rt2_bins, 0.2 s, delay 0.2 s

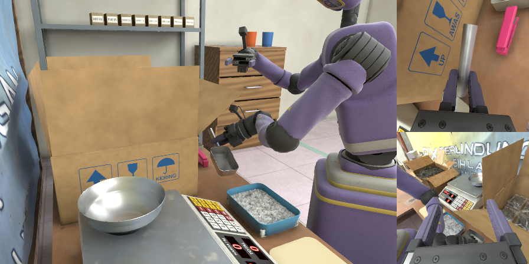R 415 -68 402, 0 100 -7, 100 0 1, 68. L 467 -18 132, 85 6 -53, -37 -66 -65, 15. Camera 207 897 490, 32 -89 -32, -94 -34 2

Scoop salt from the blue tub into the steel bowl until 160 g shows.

0 128 128 128 128 128 128 0 114 136 137 109 111 124 255
